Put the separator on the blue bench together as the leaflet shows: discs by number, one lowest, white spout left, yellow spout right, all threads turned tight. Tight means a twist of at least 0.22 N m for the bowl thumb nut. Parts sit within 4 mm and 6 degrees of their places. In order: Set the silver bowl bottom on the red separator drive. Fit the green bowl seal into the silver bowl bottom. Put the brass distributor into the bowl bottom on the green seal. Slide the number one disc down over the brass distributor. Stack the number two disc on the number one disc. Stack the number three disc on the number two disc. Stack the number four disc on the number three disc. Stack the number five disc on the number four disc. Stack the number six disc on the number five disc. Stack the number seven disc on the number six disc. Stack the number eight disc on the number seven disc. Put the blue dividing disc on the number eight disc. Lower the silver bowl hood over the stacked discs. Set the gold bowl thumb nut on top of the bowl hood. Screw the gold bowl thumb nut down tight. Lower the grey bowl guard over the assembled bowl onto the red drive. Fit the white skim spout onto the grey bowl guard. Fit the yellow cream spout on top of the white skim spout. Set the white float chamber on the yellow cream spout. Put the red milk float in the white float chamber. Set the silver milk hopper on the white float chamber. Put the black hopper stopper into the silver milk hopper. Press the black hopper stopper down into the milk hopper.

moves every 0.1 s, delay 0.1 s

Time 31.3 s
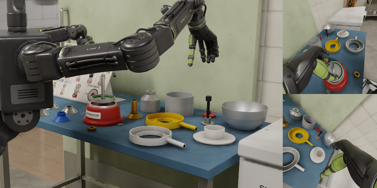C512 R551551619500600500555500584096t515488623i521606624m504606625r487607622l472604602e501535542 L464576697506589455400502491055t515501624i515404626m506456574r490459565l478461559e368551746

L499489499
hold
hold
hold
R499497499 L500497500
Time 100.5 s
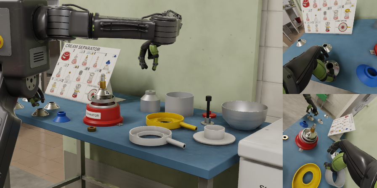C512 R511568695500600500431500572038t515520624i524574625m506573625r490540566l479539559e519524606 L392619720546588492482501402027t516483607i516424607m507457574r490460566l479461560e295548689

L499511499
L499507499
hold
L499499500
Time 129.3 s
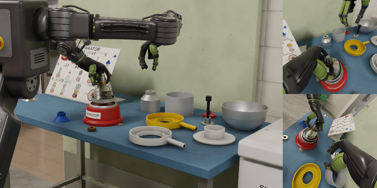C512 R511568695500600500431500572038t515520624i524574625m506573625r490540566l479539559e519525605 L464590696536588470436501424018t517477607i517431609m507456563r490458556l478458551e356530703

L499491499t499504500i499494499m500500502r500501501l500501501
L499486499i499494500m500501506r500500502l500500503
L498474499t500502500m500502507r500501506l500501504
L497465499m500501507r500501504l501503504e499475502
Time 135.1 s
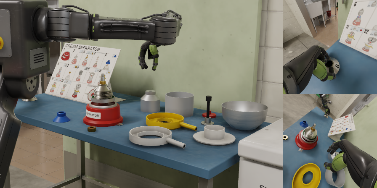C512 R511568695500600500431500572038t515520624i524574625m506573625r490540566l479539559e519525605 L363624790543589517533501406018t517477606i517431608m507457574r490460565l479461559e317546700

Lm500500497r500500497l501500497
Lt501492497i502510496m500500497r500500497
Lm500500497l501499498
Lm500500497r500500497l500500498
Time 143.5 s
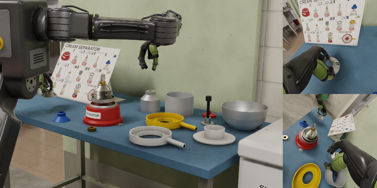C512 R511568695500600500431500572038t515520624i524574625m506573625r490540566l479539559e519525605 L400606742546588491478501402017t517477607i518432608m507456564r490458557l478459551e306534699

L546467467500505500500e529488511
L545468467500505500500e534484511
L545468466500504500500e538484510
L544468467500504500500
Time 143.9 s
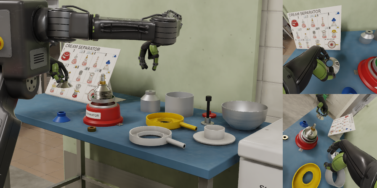C512 R511568695500600500431500572038t515520624i524574625m506573625r490540566l479539559e519525605 L421592728545589488472501404017t517477607i517432608m507456563r490458556l478458551e318529704

L544468466500505500500
L545466467500505499500
L544468467499504500500e545483500
L544468467500504500500e548479496
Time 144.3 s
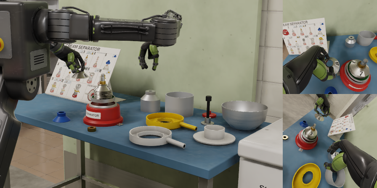C512 R511568695500600500431500572038t515520624i524574625m506573625r490540566l479539559e519525606 L441578713544588485466501406017t517477607i517432608m507456563r490458556l478458551e335523706

L543470468500504499500e547484493
L539477470500504500500e542489491
L530488477500504499500
L514515488
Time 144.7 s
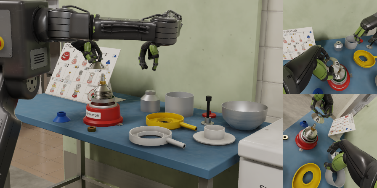C512 R511568695500600500431500572038t515520624i524574625m506573625r490540566l479539559e519525606 L460566700543589482460501408017t517477607i517432608m507456563r490458556l478458551e355516704

L503527497500502499500
L499523500
L498514500
L498507499
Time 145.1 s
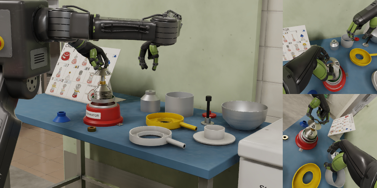C512 R511568695500600500431500572038t515520624i524574625m506573625r490540566l479539559e519525606 L464574697543588481457501410017t517477607i517432608m507456563r490458556l478458551e359522703

L499502499
hold
hold
hold
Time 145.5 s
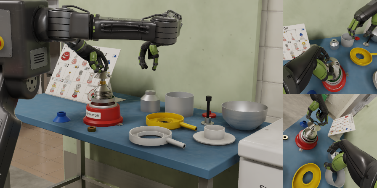C512 R511568695500600500431500572038t515520624i524574625m506573625r490540566l479539559e519525605 L464577696543588481457501410017t517477607i517432608m507456563r490458556l478458551e359523703

hold
L498504499e503501499
L498510499499499500500e503502499
L498516499e502508499
L498518499e501512499
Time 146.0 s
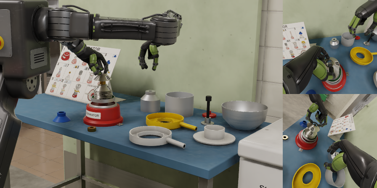C512 R511568695500600500431500572038t515520624i524574625m506573625r490540566l479539559e519525606 L464580696543588480458500409017t517477607i517432608m507456563r490458556l478458551e359524703

L498516499e503513498
L499513499
L499509499
L498507499
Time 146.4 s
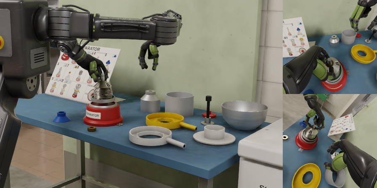C512 R511568695500600500431500572038t515520624i524574625m506573625r490540566l479539559e519524606 L464587696543588480458500409017t517477607i517432608m507456563r490458556l478458551e359529702

hold
hold
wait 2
Lt500494498i501507498m500499500
L499498499t500498499i500502499m500499500
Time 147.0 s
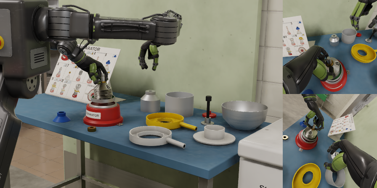C512 R511568695500600500431500572038t515520624i524574625m506573625r490540566l479539559e519524605 L464589696543588480458500409017t517477607i517432608m507456563r490458556l478458551e359530702

L499497499t500501500i500499500m500501500
L499495499t500504500i500497500m500501500
L499491499t499506501i499495500
L499485499t499504500i499494500m500501505r500500503l500502504
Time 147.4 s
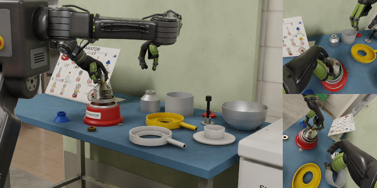C512 R511568695500600500431500572038t515520624i524574625m506573625r490540566l479539559e519524605 L464587696543588480458500409021t517479607i517430608m507456563r490458556l478458551e359530702

L499473499500501500500t499503499i499495499m500501507r500501504l500501503e499481502
L497467500t500501499m500501507r500502507l501502506
L488481500500500501500m500499506l501500503
L478502500r500501505l500500503
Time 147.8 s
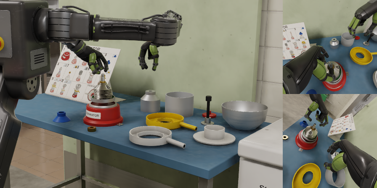C512 R511568695500600500431500572038t515520624i524574625m506573625r490540566l479539559e519525606 L463577696543588480457500410026t516483607i516424607m507457571r490459562l478460556e359523703

L466521501501500501500r500500502l500500502
L456533502502500502500r500500502e466516506
L451538502501500502500m500500501e463518504
L450539501501500502500l500500501e459520502
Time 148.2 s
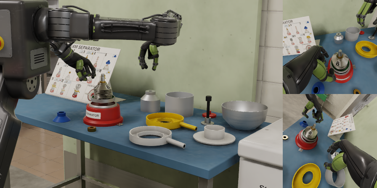C512 R511568695500600500431500572038t515520624i524574625m506573625r490540566l479539559e519525606 L447587697540590481457500409027t516483607i516424607m507456574r490460566l478460558e347527705

L450540501501500502500e460523498
L451539501501500502500e460519496
L457537501501500502500
L467533501l501501501
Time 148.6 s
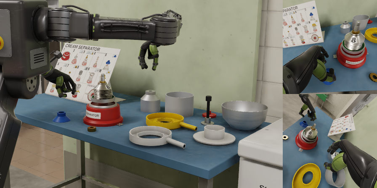C512 R511568695500600500431500572038t515520624i524574625m506573625r490540566l479539559e519525605 L426605698538591482457500409027t516483607i516424607m507456574r490460566l478460559e329536705

L481525500
L494517500
L500509500
L500504499
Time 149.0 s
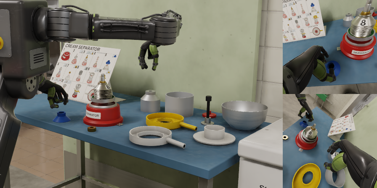C512 R511568695500600500431500572038t515520624i524574625m506573625r490540566l479539559e519525606 L419616698537591483457500410027t516483607i516424607m507456574r490460566l479461560e322543702

L499500500501500500500
hold
hold
hold
L499506499
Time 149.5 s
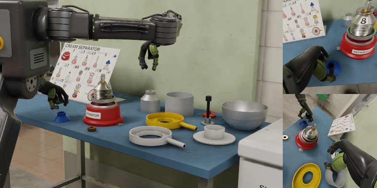C512 R511568695500600500431500572038t515520624i524574625m506573625r490540566l479539559e519525606 L419616698537591483457501410027t516483607i516424607m507456574r490460566l479461560e322544702

L499513500e504506499
L499515500
L499511500
L499506499
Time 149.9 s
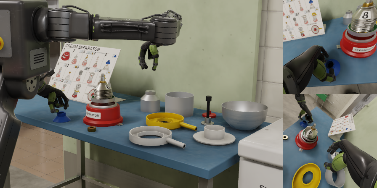C512 R511568695500600500431500572038t515520624i524574625m506573625r490540566l479539559e519525606 L419621698537592483457501410027t516483607i516424607m507456574r490460566l479461560e323546701

hold
hold
Lt501495500i501505500
hold
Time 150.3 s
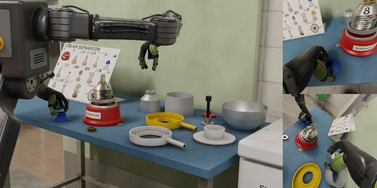C512 R511568695500600500431500572038t515520624i524574625m506573625r490540566l479539559e519525606 L419623698537591483457501410027t516482607i516424607m507456574r490460566l479461560e323548701

Li501505500
Lt500498500i500505500
Li500505500
Lt500499500i500505501
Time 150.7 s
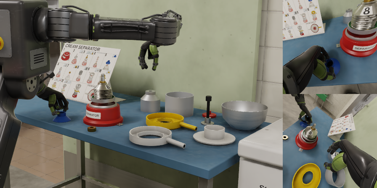C512 R511568695500600500431500572038t515520624i524574625m506573625r490540566l479539559e519525606 L419623698537591483457501410018t517477607i517431607m507456574r490460566l479461560e323548701

Lt500501500i500501500
Lt500497499i500502499m500500499r500500499l500500499
Lt500495498i500503498m500500497r500500497l500500497
Lt501494498i501505498
Li501507498m500500497r500500497l501500497
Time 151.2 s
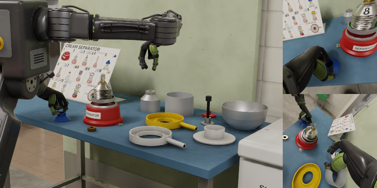C512 R511568695500600500431500572038t515520624i524574625m506573625r490540566l479539559e519525606 L419622698537591483457501410017t517477607i517432608m507456573r490460565l479461559e323548701

Lm500500497r500500497l501499497
Lt500497498i501505498m500500497r500500497
Lt499497498m500500497r500500497l500499498
L499493499m500500497r499499498l500499498
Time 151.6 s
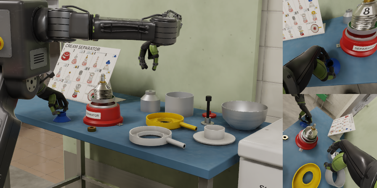C512 R511568695500600500431500572038t515520624i524574625m506573625r490540566l479539559e519525606 L419622698537591483457501410017t518477607i517432608m507456569r491460561l479460555e323548701

L499485499m500500497
L499471500e498480506
L499459500r500499499e498470508
L499449499e497464508
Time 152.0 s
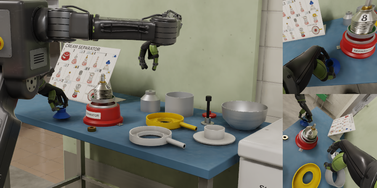C512 R511568695500600500431500572038t515520624i524574625m506573625r490540566l479539559e519525606 L419616698537591483457501410017t517476607i517432608m507456565r490459559l479459553e322543702

L501443498e498461507
L510443498i501506498r500499499e509462506
L521447498t499496498m500499499l500499499e519463506
L534455498r500499499
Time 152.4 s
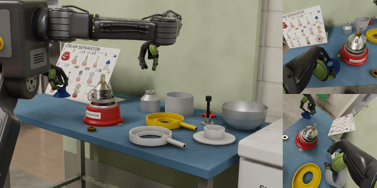C512 R511568695500600500431500572038t515520624i524574625m506573625r490540566l479539559e519525606 L421593698537591484458501409017t517476607i517432608m507456565r490459558l479459553e322527705

L543462498t499497499
L547467497
L548468497500501500500m500500501e546479496
L548468497
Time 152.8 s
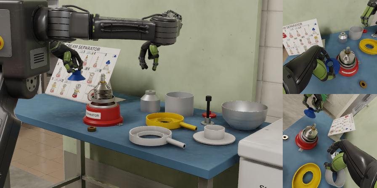C512 R511568695500600500431500572038t515520624i524574625m506573625r490540566l479539559e519525606 L439576698537592483458501409018t517476607i517432608m507455564r490458557l478458552e339517706

L546470497
L538482497
L529496498t500497498l500501501
L515513499t500496498e519508495
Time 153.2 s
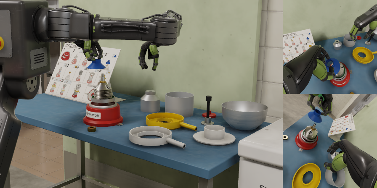C512 R511568695500600500431500572038t515520624i524574625m506573625r490540566l479539559e519525606 L460564697536592483457501410018t517477607i517432608m507455565r490458557l478458552e357511703

L503525500t500497498e510512498
L498523499e504514500
L498515499
L499508499
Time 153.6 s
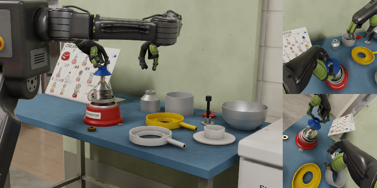C512 R511568695500600500431500572038t515520624i524574625m506573625r490540566l479539559e519525606 L464572697537592483457501410018t517476607i517432608m507455565r490458557l478459553e362515702

L499503500500499500500
hold
hold
hold
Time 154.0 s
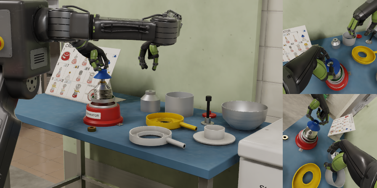C512 R511568695500600500431500572038t515520624i524574625m506573625r490540566l479539559e519525606 L464575697537592484458501409018t517476607i517432608m507455565r490458557l478459553e362517702

L498505499500500499500
L498511499
L499516499
L499518499
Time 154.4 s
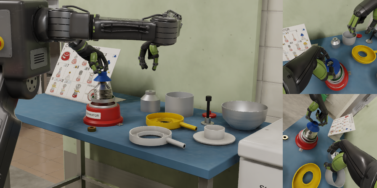C512 R511568695500600500431500572038t515520624i524574625m506573625r490540566l479539559e519525606 L464578697537591483458501409018t517476607i517432608m507455565r490458557l478459553e362519702

L499515499
L499510499
L498504499
hold
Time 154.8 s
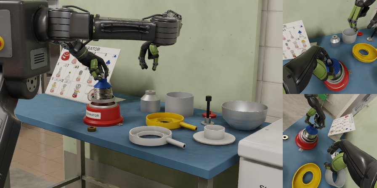C512 R511568695500600500431500572038t515520624i524574625m506573625r490540566l479539559e519525606 L464585697537591483458501409018t517476607i517432608m507455565r490458557l478459553e362524702

hold
L499499499
Rt500493500i500506500m501507500 Lt500498499i501504498
Rt500489500i500511500m501511500 L499498499t500499500i500501500
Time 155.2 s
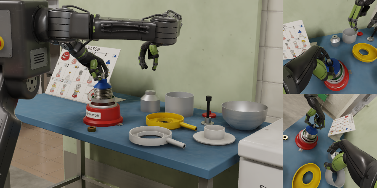C512 R511568695500600500431500572038t515520624i524574625m506573625r490540566l479539559e519525606 L464585696537591483458501409018t517476607i517432608m507455565r490458557l478459553e362524702

R499498499i500509500 Lt500501500i500499500
R499493499500503500500m500505500 L499497499t499504500i499497500
R499490502500506500500 L499495499t499506500i499494500
R499496511500511500500 L499491499t499503500m500501504r500502503l500500502e501491500
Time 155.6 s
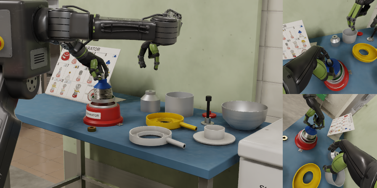C512 R511567695500600500433500574059t515510624i524584625m507584625r490540566l479539559e519525605 L464584696537591483458501409021t517479607i517430608m507455565r490458557l478459553e362524702

R500506522500516500500 L498487500t500501499m500500506r500503504l500500503
R501516532500521499500 L496478501501501501500i500499499m500500506r500501506l500500503
R502522540500526499500 L490470503501503502500m500501505r500500504l500500503
R501524544501528499500 L476473510502504503500r500499503
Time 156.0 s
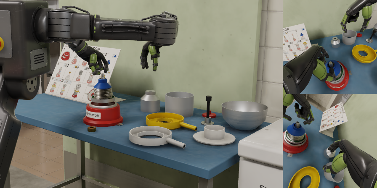C512 R512571706500600500455500589059t515509624i524584625m507584625r490540566l479539559e519526610 L463577697536592484456501410025t516481606i517426608m507456572r490460563l478459556e362519702

R501524545501528499500e491504533 L461479517503505505500r500500503l501501503e467476507
R501524545501528499500 L451481521504506506500
R502523545501529499500 L447480522504507507500
R502524544501529499500 L447480522503507507500e452480500
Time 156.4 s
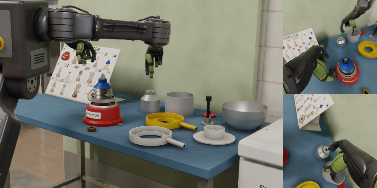C512 R513582726499600500496500600060t515509624i524584625m507584625r490540566l479539559e515528624 L446568705528595486450502414025t516481606i517426607m507457574r490460566l479460559e347509704

R502524542501528499500 L448480522503507507500e453479496
R501524533500524499500 L447480522504507507500
R501522522500519499500 L447480521504507507500
R501518510501512499500 L447480522504507507500
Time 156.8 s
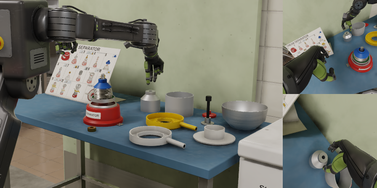C512 R514593743499600500534500594060t515509624i524584625m507584625r490540566l479539559e504531642 L422560715517598489441501419025t516481606i517426607m507457574r490460566l479460559e325501703

R500513501501505499500 L448480522505507506500e457494486
R499508498 L448480521505507506500e459495484
L449481520505507506500e462498483
R499500499 L455484519504506506500e470500485
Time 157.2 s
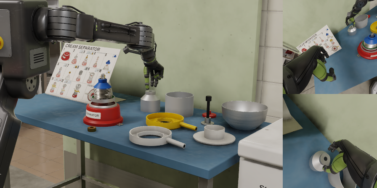C512 R515598744500600501541499591060t515509624i524584625m507584625r490540566l479539559e501534646 L399551725507600495433501426025t516481606i517426607m507457574r490460566l479460559e305498697

L464488515503505505500
L479498508502504504500
L492506503
L499507500501501501500
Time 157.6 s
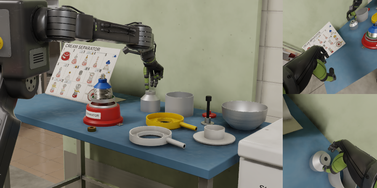C512 R514598744500600501541499591060t515509624i524584625m507584625r490540566l479539559e501535646 L386549731501600499428500430025t516481606i517426607m507457574r490460566l479460559e295499691

L500503499
hold
hold
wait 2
R500505499
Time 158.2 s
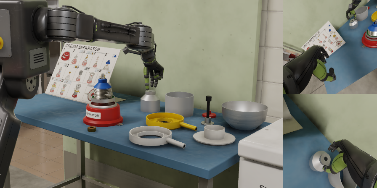C512 R514598744500600501541499591060t515509624i524584625m507584625r490540566l479539559e501535646 L386550731500600500428500431025t516481606i517426607m507457574r490460566l479460559e294500691

R501512499
R500514499
R499511499
R499506498
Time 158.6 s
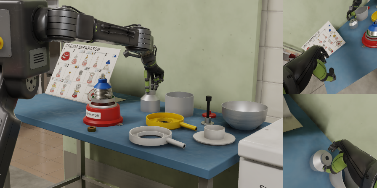C512 R515603745500600501541499591060t515509624i524584625m507584625r490540566l479539559e499537647 L386550731500600500428500431025t516481606i517426607m507457574r490460566l479460559e294500691

hold
hold
Rt500507500i500495500m500495500
hold
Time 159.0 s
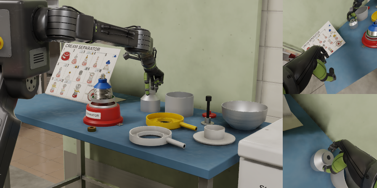C512 R515605744500600501541499591059t515510624i524584625m507584625r490540566l479539559e499538647 L386550731500600500428500431025t516481606i517426607m507457574r490460566l479460559e294500691

Ri500495500m500495500
Rt500504500i500495500m500495500
Rt500499500i500495500m500495500
Ri500495500m500495500
